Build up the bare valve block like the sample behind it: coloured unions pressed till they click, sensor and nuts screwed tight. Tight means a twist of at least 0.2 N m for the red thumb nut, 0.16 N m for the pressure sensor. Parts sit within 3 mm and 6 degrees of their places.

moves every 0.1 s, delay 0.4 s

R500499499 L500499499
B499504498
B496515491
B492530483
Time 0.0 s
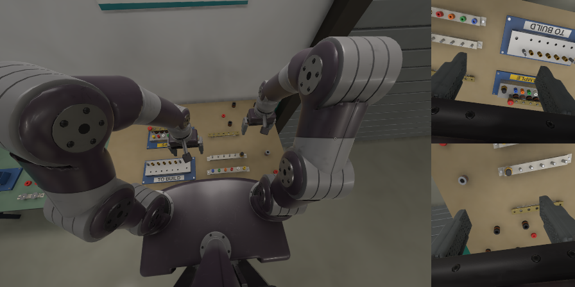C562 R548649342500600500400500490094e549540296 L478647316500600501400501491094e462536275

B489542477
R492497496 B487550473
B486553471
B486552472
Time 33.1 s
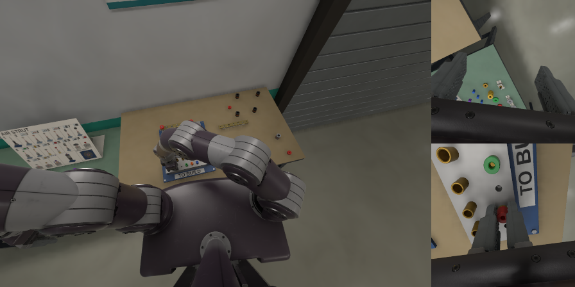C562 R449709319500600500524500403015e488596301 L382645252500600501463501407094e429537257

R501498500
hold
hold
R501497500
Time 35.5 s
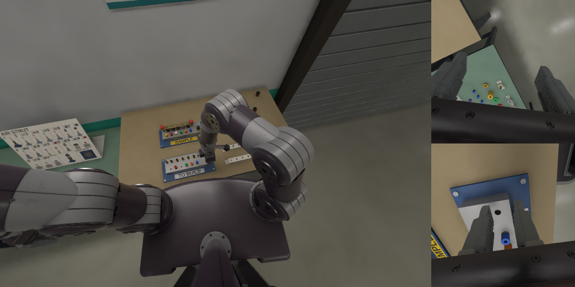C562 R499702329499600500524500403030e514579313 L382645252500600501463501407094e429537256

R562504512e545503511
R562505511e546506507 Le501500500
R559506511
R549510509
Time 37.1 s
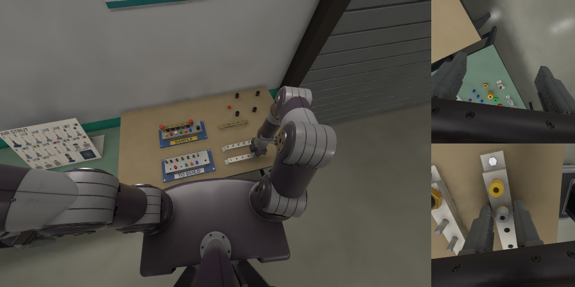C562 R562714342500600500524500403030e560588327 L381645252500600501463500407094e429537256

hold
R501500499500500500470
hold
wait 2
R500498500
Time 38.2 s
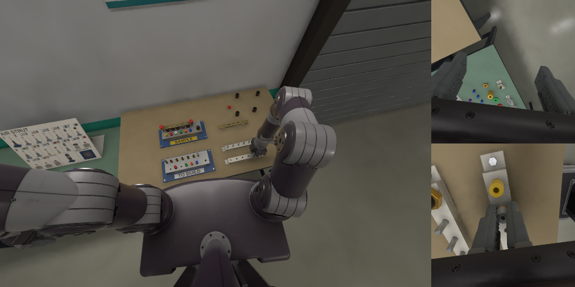C562 R562714342500600500524500403015e560588327 L381645252500600501463500407094e429537256

R441490488
R439494488
R438494488
R438494488
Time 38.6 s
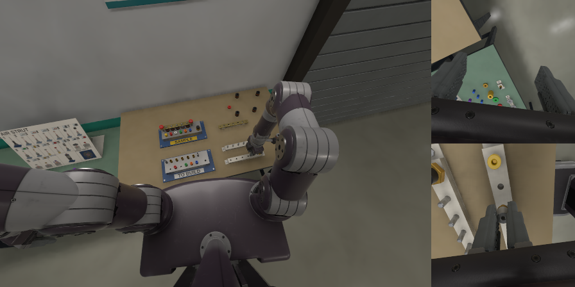C562 R556706341501600500523500403015e552580324 L381644252500600500463500407094e428537256

R439494487
R438494487
R437494487
R438494488
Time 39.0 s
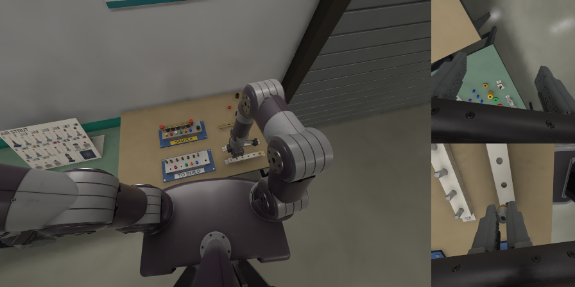C562 R527702335501600501524500403015e533577319 L382645252500600500463500407094e429537256

R439494488
R438494488
R438496487
R442502488
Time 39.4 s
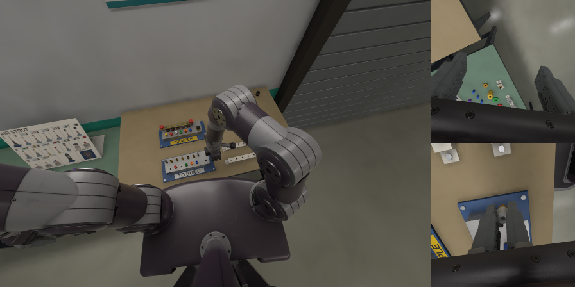C562 R499699330501600501524500403015e515576311 L382645252500600500463500407094e429537257

R448509490
R466515493
R485518497
R495512499
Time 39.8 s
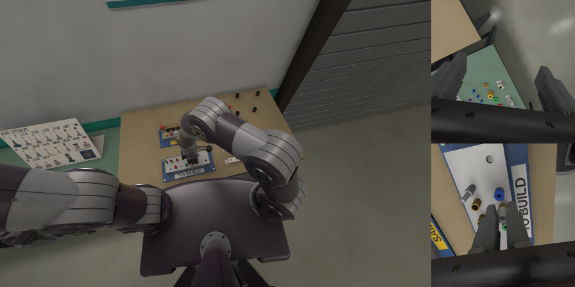C562 R472697324501600500524500403015e501579304 L382645252500600500463500407094e430537257

hold
hold
hold
R501501500
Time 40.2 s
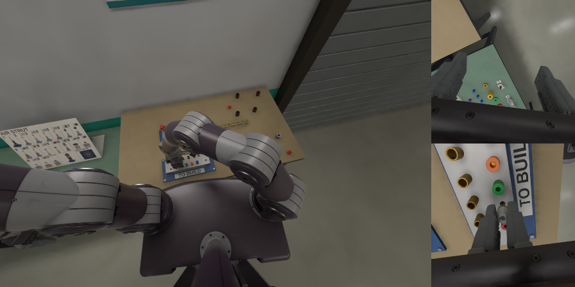C562 R458702321501600500524500403015e492588302 L382645252500600501463501407094e430537257

R502504501
R502507501
R502508500
hold
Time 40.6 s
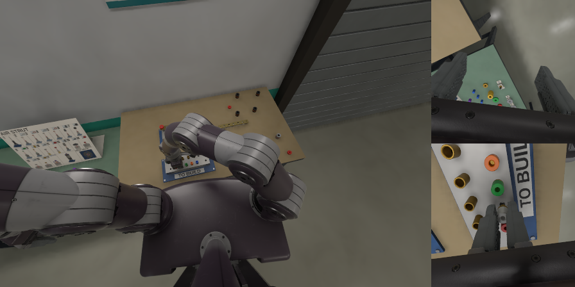C562 R456704321500600500524500403015e492589302 L382645252500600501463500407094e430537257

R501501500
hold
hold
R501505500
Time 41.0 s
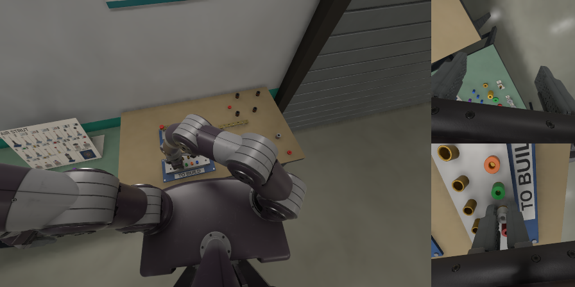C562 R457707321500600500524500403015e491592302 L382645252500600501463501407094e430537257

R501510500
R501510499
R501512500
R501506500
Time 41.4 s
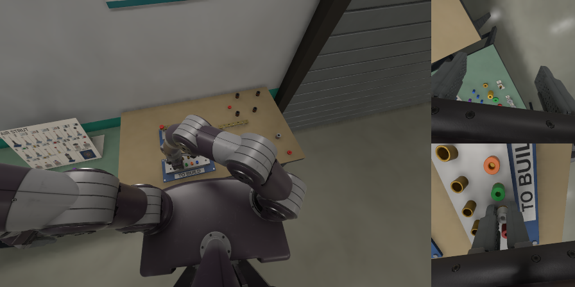C562 R457707321500600500524500403015e491592302 L382645252500600501463501407094e430537257

R501500500
R501498500
hold
hold
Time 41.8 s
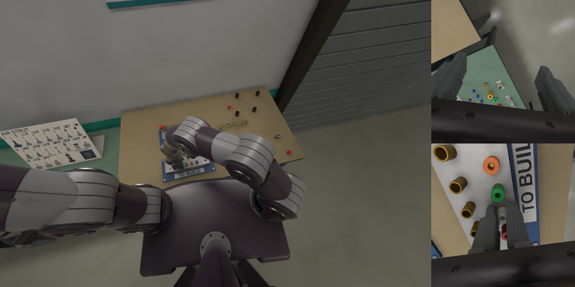C562 R456708322500600500524500403015e490594304 L381645252500600501463501407094e428537257

hold
R501498500500499500515
hold
R501498499500500500500
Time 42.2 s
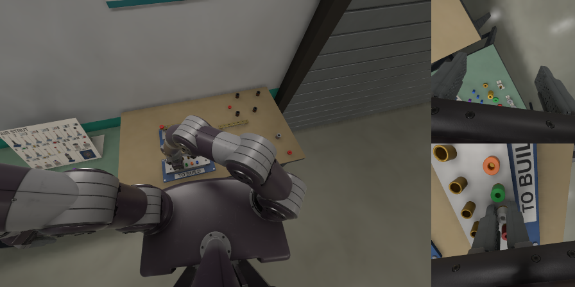C562 R457708321500600500524500403015e491593302 L382645252500600500463500407094e430537256

hold
R501498500
R501491500
R505483501
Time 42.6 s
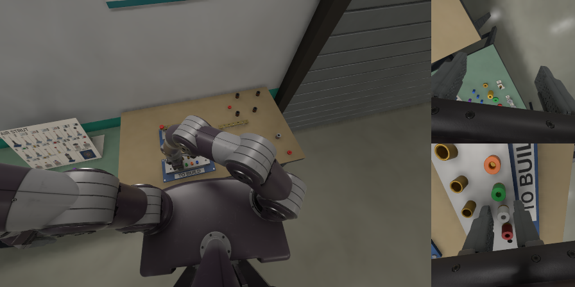C562 R457708321500600500524500403030e491593302 L382645252500600501463500407094e430537257

R522481504
R542485507
R555492510
R562499512
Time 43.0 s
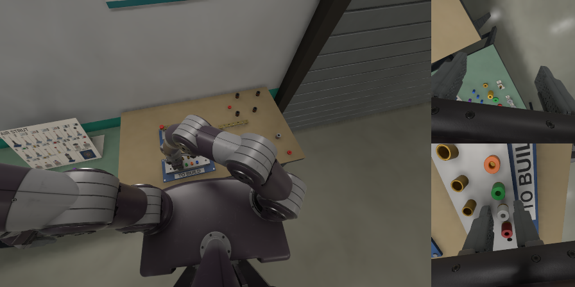C562 R457706321500600500524500403030e491591302 L382645252500600501463501407094e430537256

R563502512
R563503512
R564503512
R564503512
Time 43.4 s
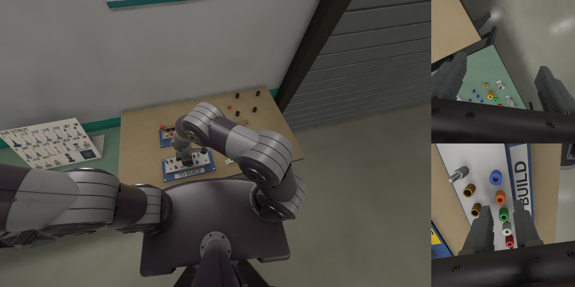C562 R472700324499600500524500403030e500581305 L382645252500600501463501407094e430537257

R563504512e540500515 Le500499500
R564504512
R564503512
R564503512
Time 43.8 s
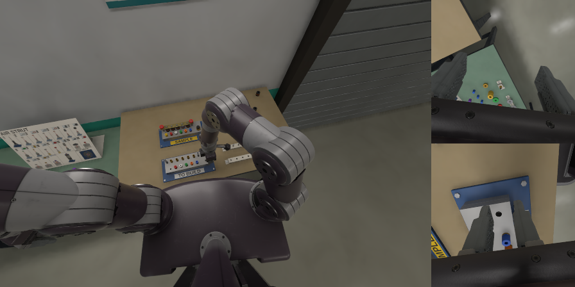C562 R500701330499600500524500403030e515578313 L382645252500600501463501407094e429537256

R564503513
R564504513
R562504512
R558505511
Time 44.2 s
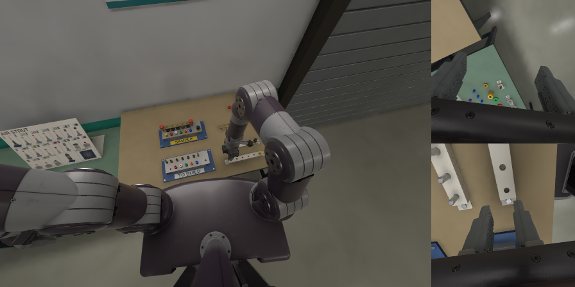C562 R524703335499600500524500403030e534578320 L382645252500600501463501407094e429537256

R549510509
R538516507
R521519504
R507519501
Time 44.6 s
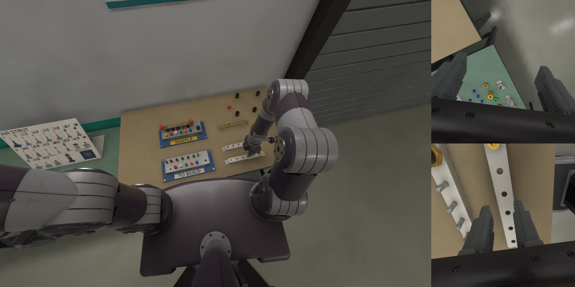C562 R551704341499600500524500403030e554580324 L381645252500600501463501407094e429537256

R501511500
R500503500
hold
hold
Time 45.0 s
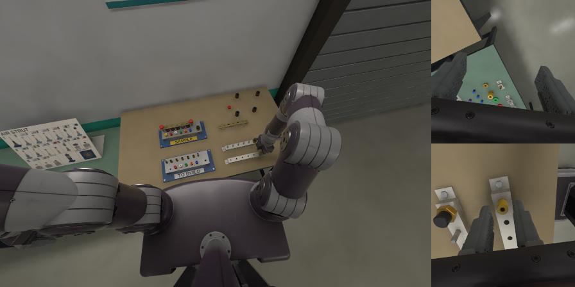C562 R570711344499600500524500403030e566586326 L381645252500600501463501407094e428537256

R501500500500500500470
hold
hold
hold
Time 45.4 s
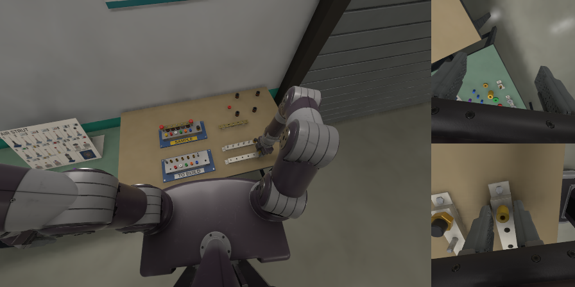C562 R571714345500600500524500403030e567589327 L381645252500600501463500407094e429537256

R500498499
R500491499
R497482499
R481476496
R462473492
